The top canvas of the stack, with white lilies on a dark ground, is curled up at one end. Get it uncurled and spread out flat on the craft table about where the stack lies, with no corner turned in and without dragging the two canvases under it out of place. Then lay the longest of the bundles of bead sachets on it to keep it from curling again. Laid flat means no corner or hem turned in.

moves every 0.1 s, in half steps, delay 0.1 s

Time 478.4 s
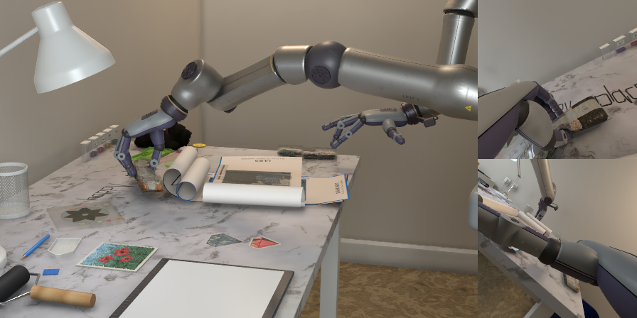C515 R575623724455589503411455508098t634501535i528615637m505616638r479651616 L444618678489599504599511507027t516473638i524430638m505430638r487435634

L500478500
hold
Li500503499
hold
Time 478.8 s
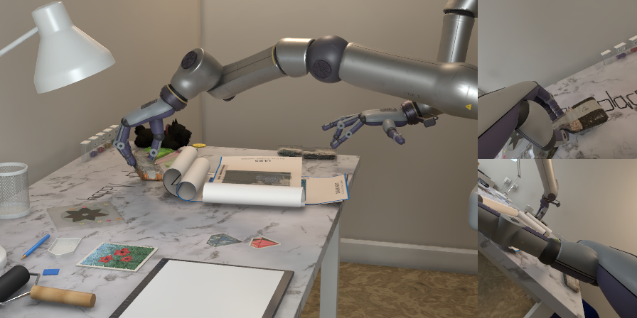C515 R575623724455589503411455508098t634501535i528615637m505616638r479651616 L444614678489599504599511506026t516473637i524430638m506430638r487435634

hold
Li500502500
hold
hold
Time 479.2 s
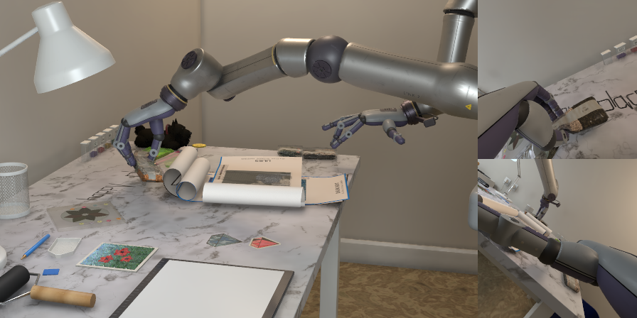C515 R575623724455589503411455508098t634501535i528615637m506616638r479651616 L444614678489599504599511506026t516473637i524431638m505430638r487435634

hold
hold
hold
hold
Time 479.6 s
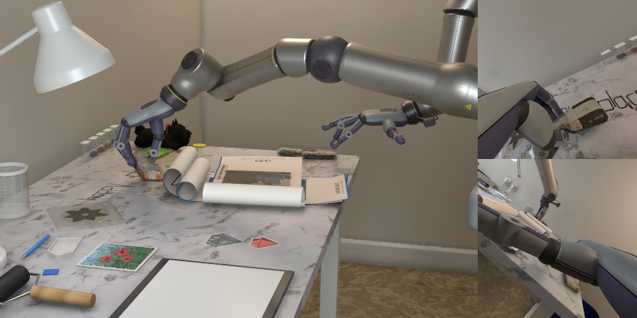C515 R575623724455589503411455508098t634501535i528615637m506616638r479651616 L444614678489599504599511506026t516473637i524431638m506430638r487435634

hold
hold
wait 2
L504466499500504500500
L510436500500510500500
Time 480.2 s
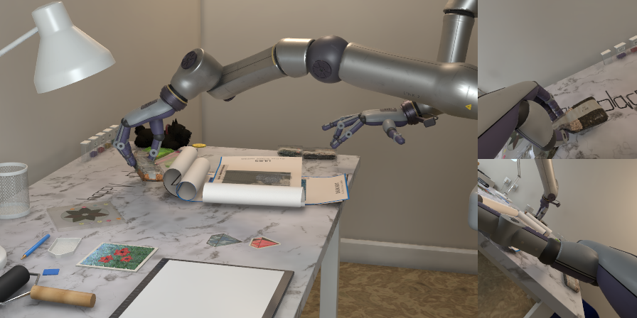C515 R575623724455589503411455508098t634501535i528615637m506616638r479651616 L444612678489599504599510505026t516473637i524431638m506430638r487435634

L522432498500520500500
L535456495499528498500
L542468491500532500500
L543484493502532499500
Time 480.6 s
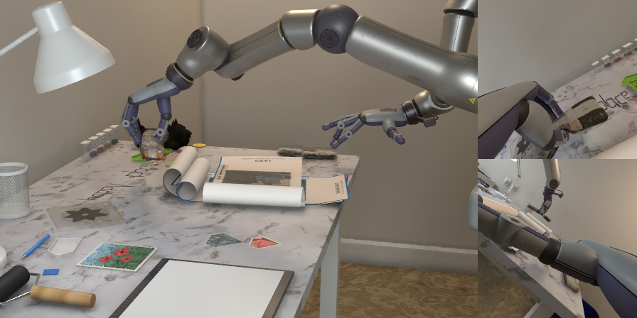C515 R575623724455589503411455508098t634501535i528615637m506616638r479651616 L450601678490599505598511486026t516473637i524431638m505430638r487435634

L545490492502532499500
L546494493500532500500
L546496493500530500500
L546498493500532497500
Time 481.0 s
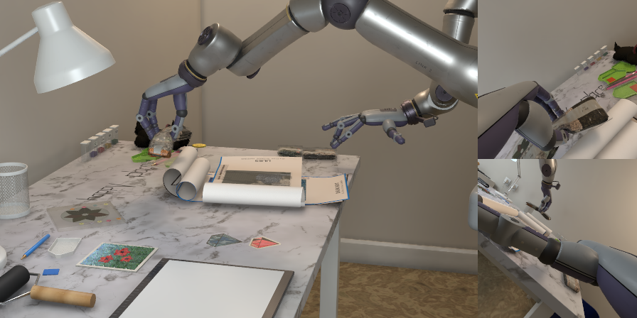C515 R575623724455589503411455508098t634501535i528615637m506616638r479651616 L460599676491599507592511464026t516473637i524431638m506430638r487435634

L545500492500532497500
R497500500 L545500495500532500500
R482498500 L543500493499530498500
R463498499500500497500 L545502495499532498500
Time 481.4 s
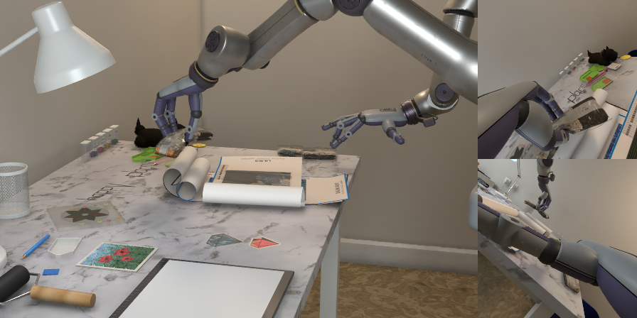C515 R574622724455589503411455508098t634501535i528615637m506616638r479651616 L469599675493599509582511443026t516473637i524431638m506430638r487435634

R453498500 L544502497499532498500
R452498498 L543500496499532498500
R452498498 L544502497500532497500r500502499
R453498500 L542500497500532497500
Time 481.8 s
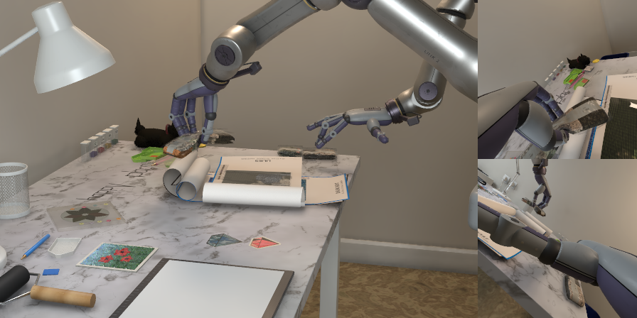C515 R563622724456590503411456507098t634501535i528615637m505616638r479651616 L479599674496599510566511426026t516473637i524431638m505430638r487435634

R452498501499502498500 L543502496499534498500
R452496498 L542504494499532498500
R452498498 L542504497500532497500
R453498500502500499500 L542504497502532499500
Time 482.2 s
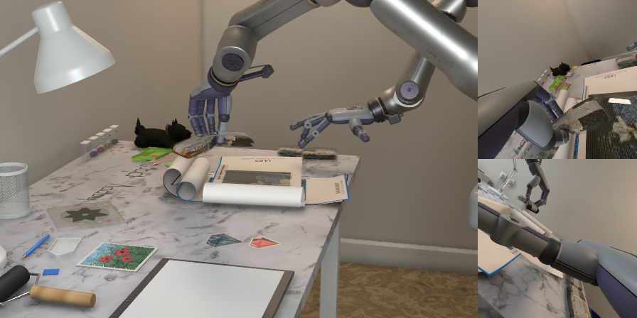C515 R552622724457590502410457509098t634501535i528615637m505616638r479651616 L488600673499599511546510412026t516473637i524431638m506430638r487436634

R453498500 L540504495500532500500
R453500500 L540504495499532498500
R452502501500502500500 L542506497500532497500
R453504500 L540508495502532499500
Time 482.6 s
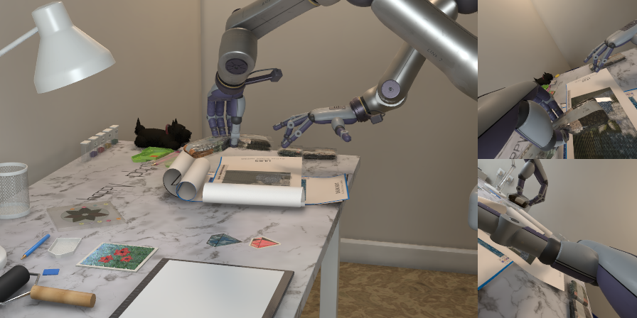C515 R542622724458591503410458509098t634501535i528615637m506616638r479651616 L497601673501599511524510403026t516473637i524431638m506430638r487436634

R453508500 L540512495500532500500
R456514500500500500500 L540516495499532498500
R462524500 L537526495499532498500
R470534501 L533534496499530498500
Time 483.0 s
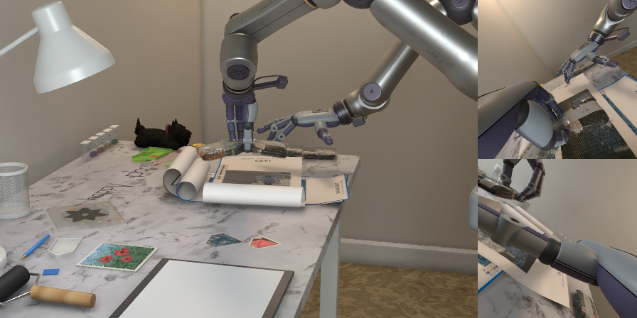C515 R532625724458591503410458509098t634501535i528615637m506616638r479651616 L506605672504599510499510401026t516473637i524431638m505430638r487436634

R483532501 L527550498499526498500
R493526501 L520566499500522500500
R500520500 L509562498502512499500
R500518500 L502550499
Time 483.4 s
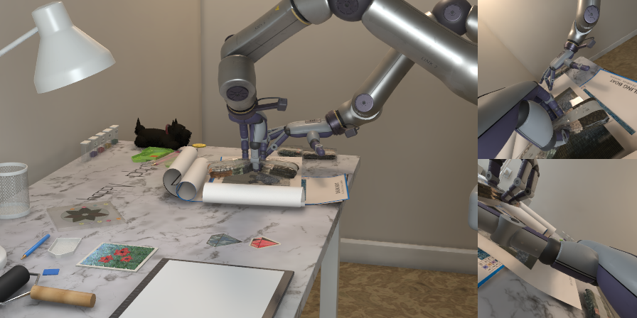C515 R530631724458591503410458509098t634501535i528615637m505616638r479651616 L510617671506599510484510402026t516473637i524431638m506430638r487436634

R500518500 L499540498
R500514500 L498530501
R500508500 L498516501
hold
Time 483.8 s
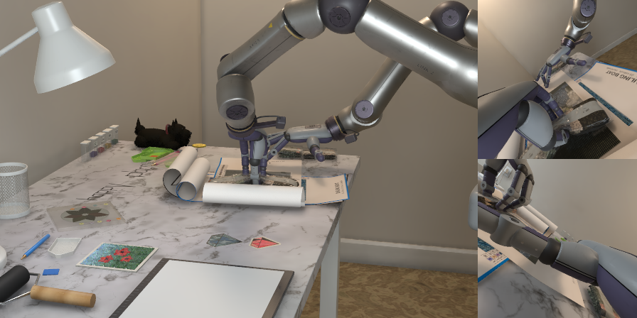C515 R530633724458591503410457509099t634501535i528615637m505617638r479651616 L510624671506599510484511402026t516473637i524431638m505430638r487436634

hold
hold
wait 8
R500506500 L502506499
R500510500 L503510500
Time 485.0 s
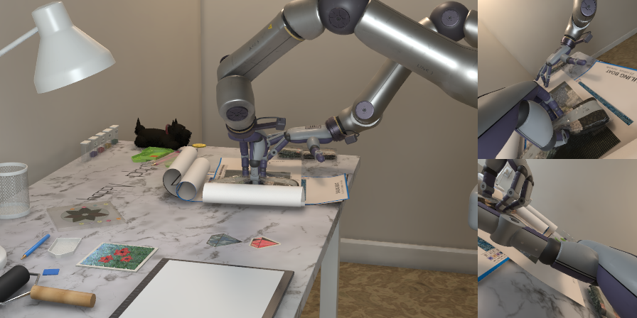C515 R530634724457590503410457509099t634501535i528616637m506617638r479651616 L510624671506599510484511402026t516473637i524431638m505430638r487436634

R500512500 L503512500
R502514499 L500512500
L500508500
hold
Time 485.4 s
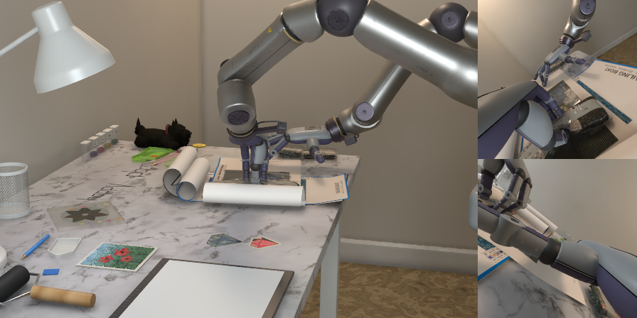C515 R529634724456590503411456509100t634501535i529617637m506618637r479651616 L511626671506599510484510402026t516473637i524431638m505430638r487436634

Rm500496501
hold
Rm500493502
Rm500491502
Rm500490502
Rm500488502 L500502500
Rm500487501 Lt500498500i500499500m500498500r500498500
Lt500505500i501491500m500491500r499489500
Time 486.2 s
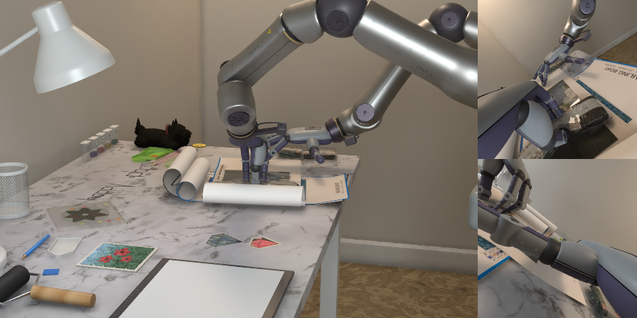C515 R529634724456590503411456509099t634501535i528616637m505616638r479651616 L511627671506599510484510402026t516473637i524430639m506430638r487435634

Lt500511500i502484500m500485500r499485500
Lt500511499i501484499m500485499r498481499
Lt500510499r499485499
Rm500490501 Lt500507499m500496500
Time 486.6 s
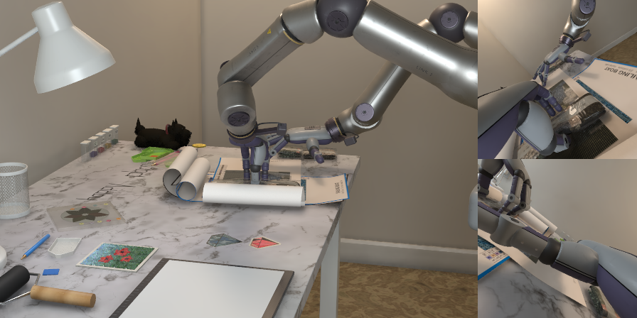C515 R529634724456590504411456509098t634501535i528616637m505615638r479651616 L511627671506599510484510402054t516483637i526413638m506414638r485415634

Rm500491501 Lt500505499i500499500r500497500
hold
Rm500492501
Rm500492502 Lt500499501
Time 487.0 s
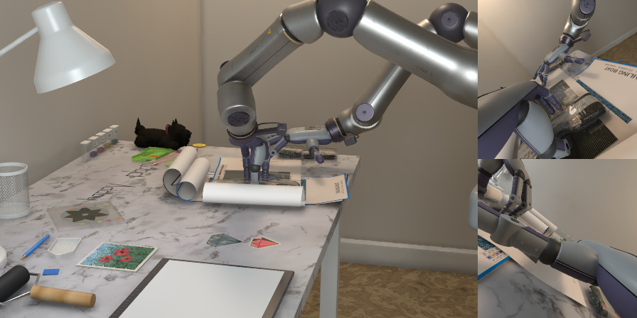C515 R529634724456590504411456509098t634501535i528616637m506616638r479651616 L511627671506599510484510402059t516488636i526412638m505413638r485412634

Rm500493502 Lt500497501
hold
Lt500497500
hold
L500492500t500498500
Rm500492501 L500478503t500498500
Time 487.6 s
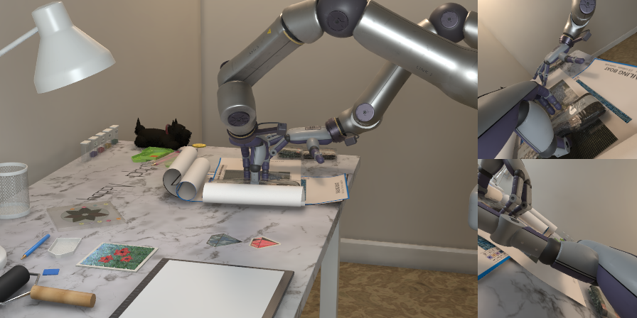C515 R529634724456590504411456509098t634501535i528616637m505616638r479651616 L511626671506599510484510402056t516485637i526412638m505413638r485412634

L499462506491500502500t500499500
L501450507480500504500t500501500
Rm500493500 L502444509473498504500t500501500
L501444507468496505500
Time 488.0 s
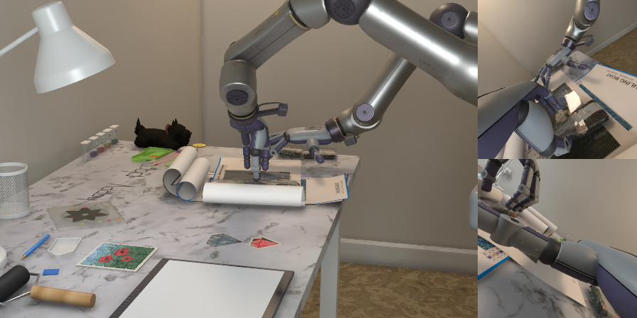C515 R529634724456590504411456509098t634501535i529616637m506616638r479651616 L511616672504600497485498401056t517484637i526412638m506413638r485412634

L501450504468496505500
L500460500468496505500
Rm500492502 L499476498477496503500
Rm500492503 L500490500
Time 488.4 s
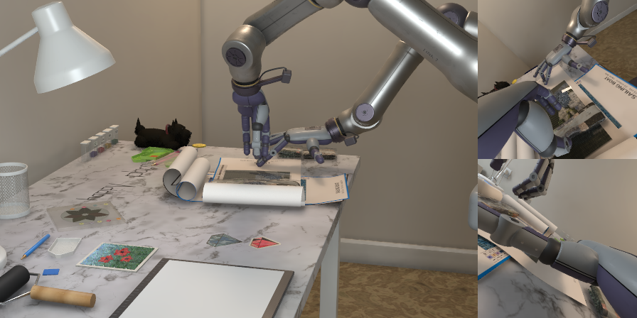C515 R529634724456590503411456509099t634501535i529616637m505616637r479651616 L511607672501597476488476404056t516485637i526412638m505413638r485412634

hold
Rm500492503 L500500500
Lt504505500i500496500m500502500r500496500
Lt513519500i501489500m500505500r499485500
Rm500493501 Lt513518501i500496501r499485500
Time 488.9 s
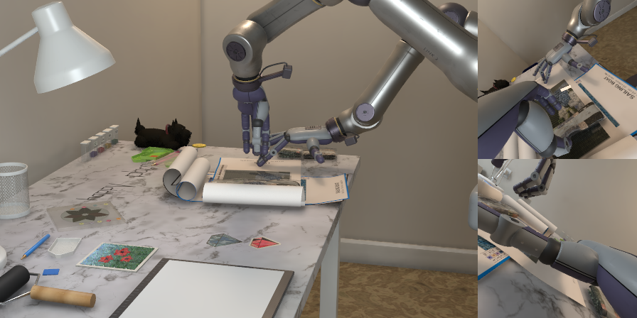C515 R529634724456590504411455509098t634501535i528615637m506616639r479651616 L511607671501597475488476404059t519487637i526410638m505414638r485410634

Rm500493500 Lt512522498i500499501r499486500
Rm500495499 Lt512523494i500500501r499491500
Lt512524491i500498501r499493500
Rm500495499 Lt512520490i500497501r499494500
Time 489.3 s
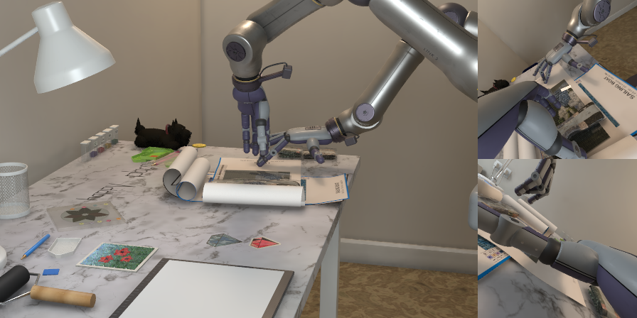C515 R529634724456590504411456509098t634501535i528616637m506616637r479651616 L511607671501597475488476404088t535516634i526406639m506417638r483393634

Lt514516489i500496501r499494500
Rm500494501 Lt515511489i500495500r500495500
Rm500497502 Lt515507491i501494500r500495500
Rm500499502 Lt518505490i501493500r500497500
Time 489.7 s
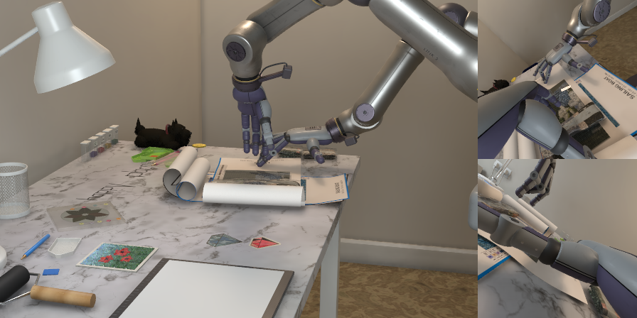C515 R529634724456590503411456509099t634501535i529616637m506616637r479651616 L511607671501597475488476404106t553532623i527401640m505417638r483386634

Lt521500490
Lt517500491i501492499
Rm500497502 Lt514501490i501490497
Rm500495503 L499506498490500500500t514499490
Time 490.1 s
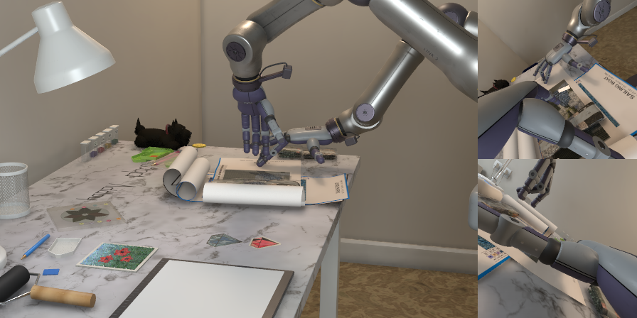C515 R529634724456590503411456509099t634501535i529617637m506617637r479651616 L511607671501597475488476404106t576532612i528392639m505417638r482384634

Rm500494503 L497516497479498499500t512498492
Rm500493502 L496522498473496499500t508499494
Rm500491501 L497522497473494499500t508498495
Rm500492500 L497522497472494500500t508498494
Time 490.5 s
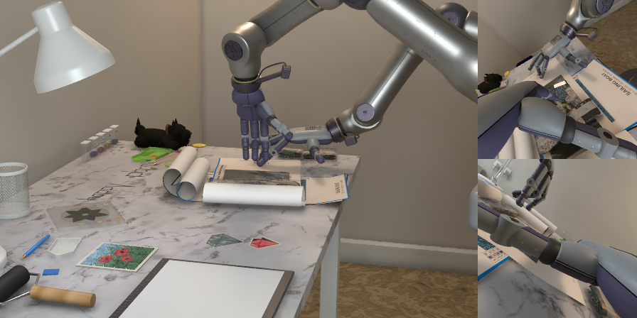C515 R529634724456590504411455509099t634501535i528616637m505617639r479651616 L510610670503592461490462408106t590530603i528385637m506418638r482384634

Rm500493500 L497522497472496500500t508498493
Rm500494499 L497514497480498501500t510499490
Rm500493500 L499506498t510497491
Rm500492500 Lt508498492
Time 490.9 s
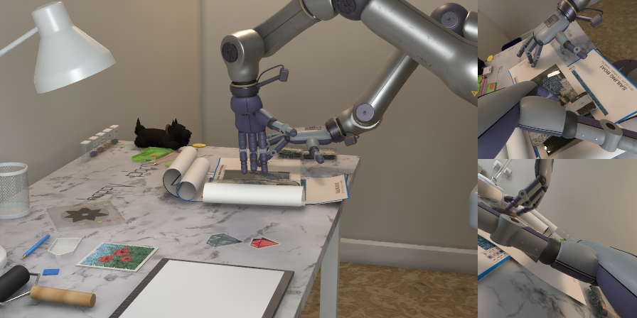C515 R529634724456590503411456509099t634501535i529616637m505617637r479651616 L510614669504584446492447416106t601525595i528385637m505418638r482384634

Rm500493501 Lt508499489
Rm500493502 Lt508500487
Rm500493503 Lt508498488
Rm500492504 L500508500t507497490
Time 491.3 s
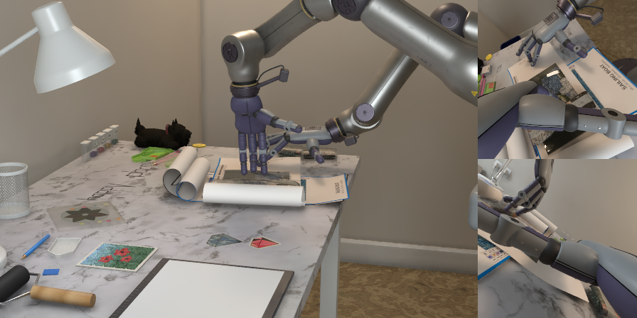C515 R529634724456590503411456509099t634501535i529616637m505616637r479651616 L510614669504584446492447416104t612521582i528385637m505418638r482384634

L502520499t506497491
L502524496t506496491
Rm500492501 L501520494t506495490
Rm500493500 L500514490t506495489
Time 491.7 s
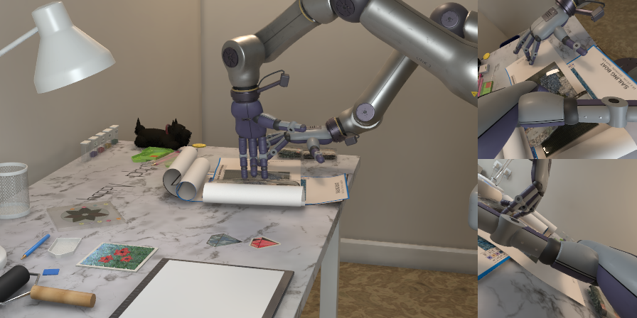C515 R529634724455589504411455509098t634501535i528615637m505616639r479651616 L511617668504584446492447416099t620517571i528385637m506418638r482384634

Rm500495499 L499508486t505496490
Rm500496499 L498504481t504497492
Rm500496499 L499502480t504496492
Rm500495500 L498502476t504495490
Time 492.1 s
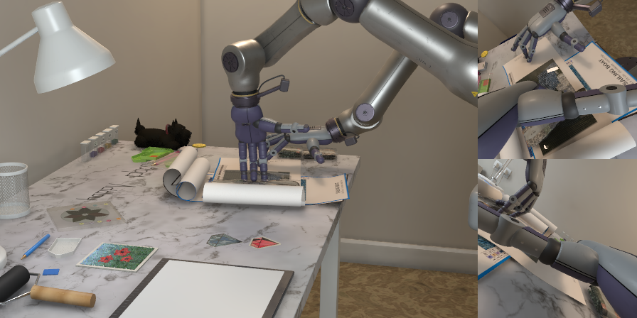C515 R529634724456590503411456509099t634501535i529616637m506617637r479651616 L510619665504584446492447416093t627511559i528385637m506418638r482384634

L497502474t504494486
Rm500498501 L497502471t504495486
Rm500499501 L498502466t503496490
L496502464t502497492
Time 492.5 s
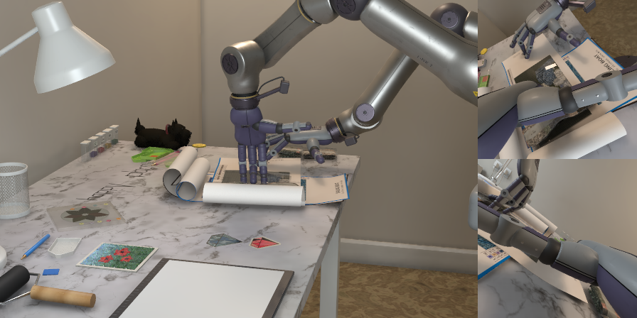C515 R529634724456590503411456509099t634501535i529617637m506617637r479651616 L510618659504584447492447416085t632503545i528385637m505418638r482384634

L498502466t501498491
Rm500497502 L498502466
Rm500495502 L498502466
Rm500494503 L498502466499500498500
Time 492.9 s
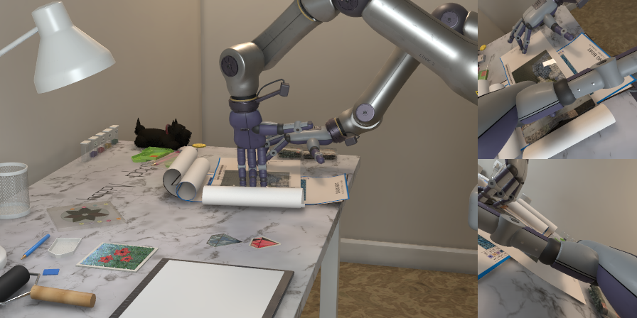C515 R529634724456590503411456509100t634501535i529617636m506618637r479651616 L509618652504585447492447416082t634500536i528385637m506418638r482384634

Rm500492503 L496502464
Rm500491503 L496502464
Rm500490502 L498502463
Rm500490500 L498502466
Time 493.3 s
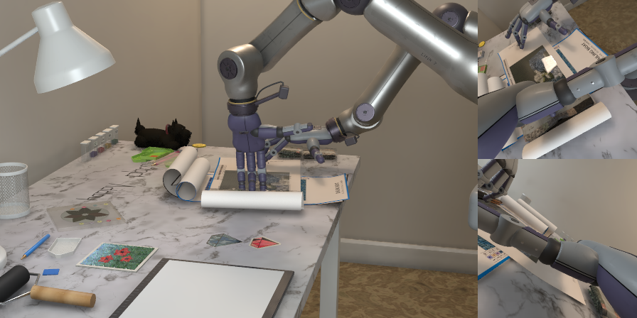C515 R529634724456590504411455509098t634501535i528615637m505616639r479651616 L509619644504584447492447416082t634499535i528385637m506418638r482384634

Rm500492500 L496502467
Rm500493500 L498502476
Rm500492500 L500500490
hold
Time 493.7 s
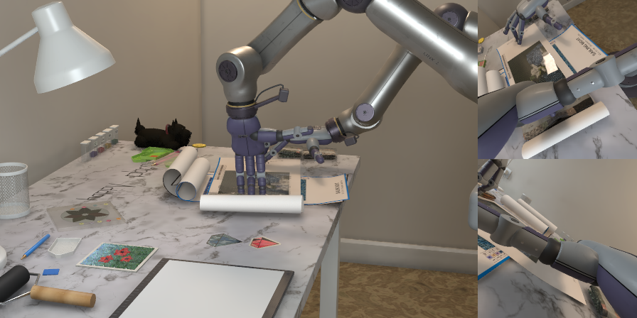C515 R529634724456590503411456509098t634501535i528616637m506616638r479651616 L509619639504584447492447416082t634499535i528385637m506417638r482384634

hold
hold
Rm500491502
hold
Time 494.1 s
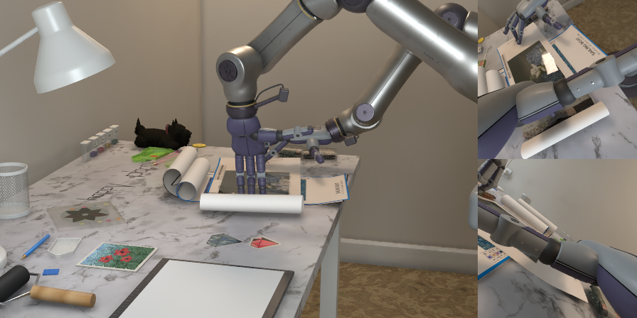C515 R529634724456590503411456509098t634501535i529616637m505616637r479651616 L508618638504584446492447416082t634499535i528385637m506417638r482384634

Rm500491503
Rm500491503
Rm500492503
hold
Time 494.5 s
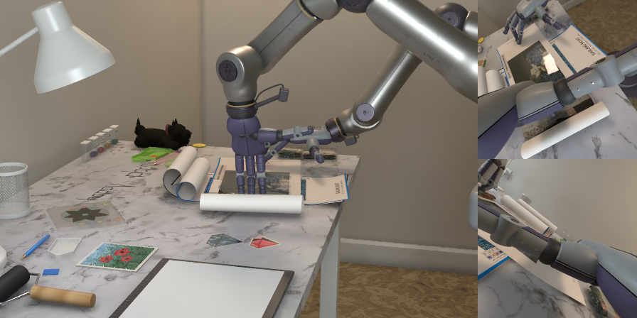C515 R529634724456590504411456508098t634501535i528616637m506616638r479651616 L508618639504584446492447416082t634499535i528385637m506417638r482384634

hold
Rm500492501
Rm500493500
Rm500495499
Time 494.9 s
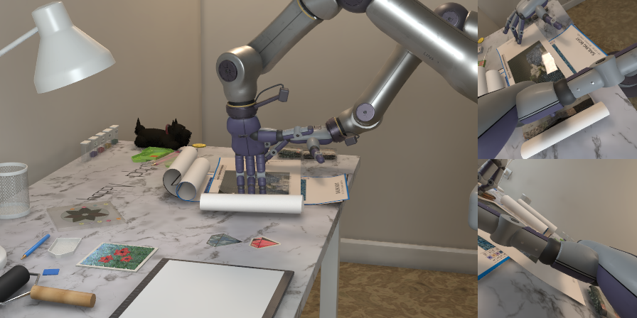C515 R529634724456589504411455508098t634501535i528615637m506616639r479651616 L508618639504584446492447416082t634499535i528385637m505417638r482384634

Rm500496499
Rm500495499
hold
Rm500496501
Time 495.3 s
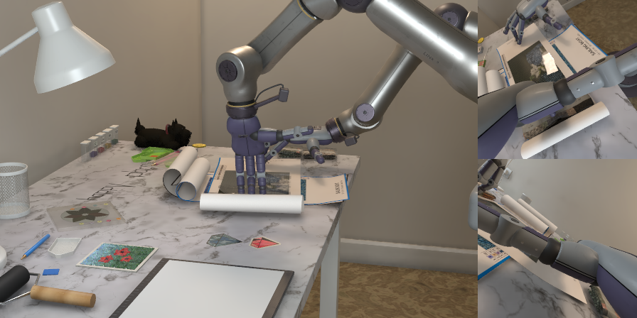C515 R529634724456590503411456509099t634501535i529617637m506616637r479651616 L508618639504584446492447416082t634499535i528385637m506417638r482384634

Rm500498502
Rm500499502
Rm500499501
Rm500497502
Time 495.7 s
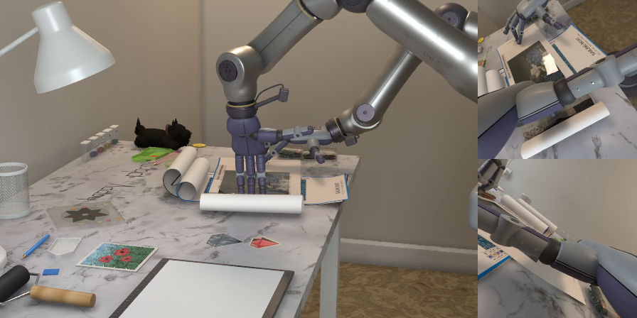C515 R529634724456590503411456509100t634501535i529617637m505617637r479651616 L508618639504584446492447416082t634499535i528385637m505417638r482384634

Rm500496502
Rm500494502
Rm500493502
Rm500491502
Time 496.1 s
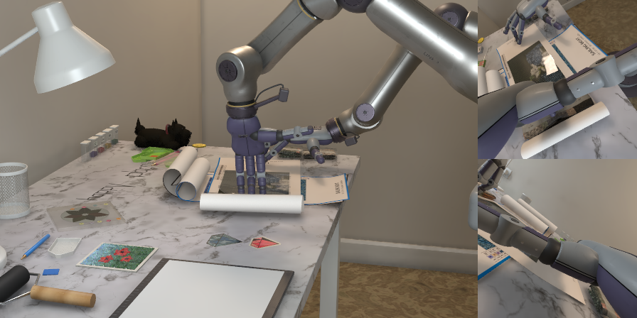C515 R529634724456590504411456509099t634501535i529616637m506617638r479651616 L508618639504584446492447416082t634499535i528385637m506417638r482384634

Rm500490502
Rm500490501
Rm500490500
hold
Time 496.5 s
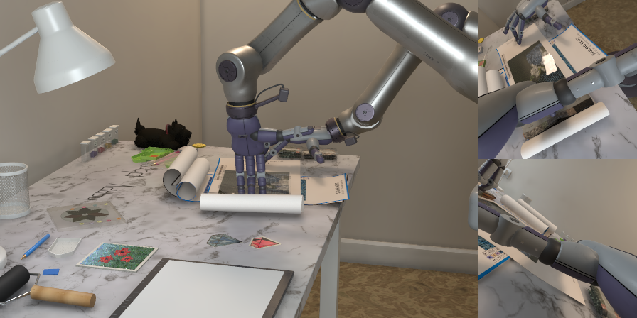C515 R529634724456590504411456509098t634501535i528616637m505616638r479651616 L508618639504584446492447416082t634499535i528385637m505417638r482384634

hold
hold
Rm500491502
hold
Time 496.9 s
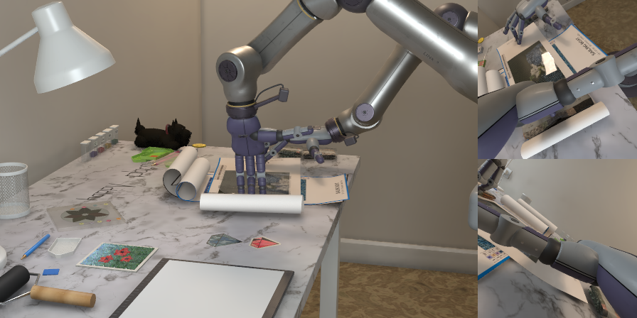C515 R529634724456590503411456509098t634501535i528616637m505616637r479651616 L508618639504584446492447416082t634499535i528385637m506417638r482384634

hold
Rm500492503
hold
hold
